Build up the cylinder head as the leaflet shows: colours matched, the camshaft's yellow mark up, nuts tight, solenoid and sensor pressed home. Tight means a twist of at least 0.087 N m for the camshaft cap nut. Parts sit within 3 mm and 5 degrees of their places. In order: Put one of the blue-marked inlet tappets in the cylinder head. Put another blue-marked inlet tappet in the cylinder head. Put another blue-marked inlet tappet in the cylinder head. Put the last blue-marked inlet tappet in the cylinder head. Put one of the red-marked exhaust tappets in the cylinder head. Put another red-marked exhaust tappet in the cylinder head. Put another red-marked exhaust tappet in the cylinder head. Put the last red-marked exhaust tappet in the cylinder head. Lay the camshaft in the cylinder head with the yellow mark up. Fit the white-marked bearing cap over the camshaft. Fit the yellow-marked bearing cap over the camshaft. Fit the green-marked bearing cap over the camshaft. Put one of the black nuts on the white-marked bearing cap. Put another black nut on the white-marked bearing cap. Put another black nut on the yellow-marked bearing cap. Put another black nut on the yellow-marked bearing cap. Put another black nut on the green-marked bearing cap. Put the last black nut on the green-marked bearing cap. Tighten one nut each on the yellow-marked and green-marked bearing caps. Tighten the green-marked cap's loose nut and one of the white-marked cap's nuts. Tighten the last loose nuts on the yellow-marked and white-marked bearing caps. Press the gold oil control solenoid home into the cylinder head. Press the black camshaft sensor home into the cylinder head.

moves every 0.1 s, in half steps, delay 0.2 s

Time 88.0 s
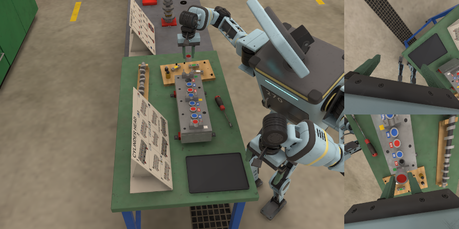C546 R513739585500600500400500494033e557714640 L568724397499600500437499578110e637704390

R413526500e461476478
R395532501501502502500e440498468
R385536500e428520461
R382542500501502502500e425538456
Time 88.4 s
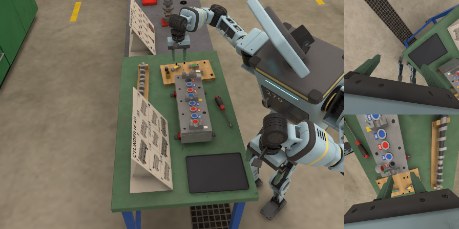C546 R498743585501600500400501494045e552710637 L568724397499600500437499578110e637704390

R382546500501502502500
R385552500501502502500
R389560500501502502500
R399570500502502503500
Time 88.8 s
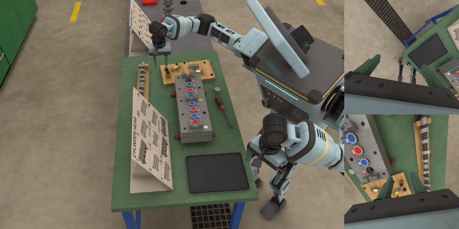C546 R473752585501600500400501495045e536717627 L568724397499600500437499578110e637704390

R406578500502502503500
R423582501
R445582501e473524460
R465574502
